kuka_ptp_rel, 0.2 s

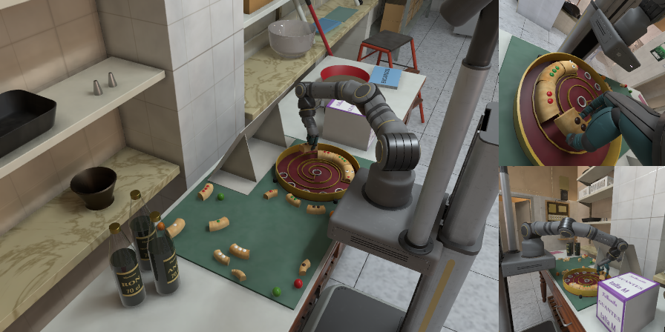R joints 61 81 53 50 -41 98 -155, 416 -277 77, 8 -3 -100, -68 73 -8, 17, tips 13 18 104, 13 59 105, 5 37 53. Torso joints 581. Base. Camera -60 1059 1045, 39 -69 -61, -87 -49 0

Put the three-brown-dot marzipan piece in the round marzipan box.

PTP_REL {A1 -0.31, A2 0.25, A3 -0.14, A4 -0.78, A5 -0.09, A6 0.35, A7 -0.62}
GRIP(2.2)
